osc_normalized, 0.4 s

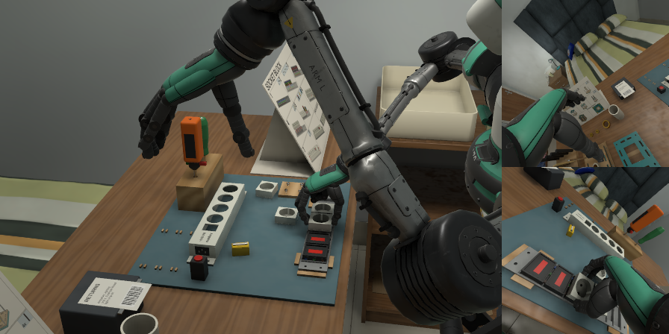R 390 -205 53, 0 1 -100, 100 -1 0, 44, tips 15 16 124, 24 75 125, 7 75 125, -11 43 56, -22 42 51. L 496 299 462, 0 -1 -100, -100 0 0, 96, tips 15 12 123, 21 -106 124, 4 -106 125, -13 -107 122, -28 -104 102. Base. Camera 287 948 775, 20 -87 -45, -98 -20 -3

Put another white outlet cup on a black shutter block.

[0.002, 0.001, -0.003, 0.000, 0.000, 0.000, 0.03, -0.016, -0.198, 0.050, 0.010, 0.108, 0.020, 0.002, 0.108, 0.031, 0.000, 0.000, 0.000, 0.000, 0.000, 0.000, 0.000, 0.000, 0.000, 0.000, 0.000, 0.000, -1.00, 0.000, 0.000, 0.000, 0.000, 0.000, 0.000, 0.000, 0.000, 0.000, 0.000, 0.000, 0.000, 0.000, 0.000, 0.000, 0.000, 0.000, 0.000]
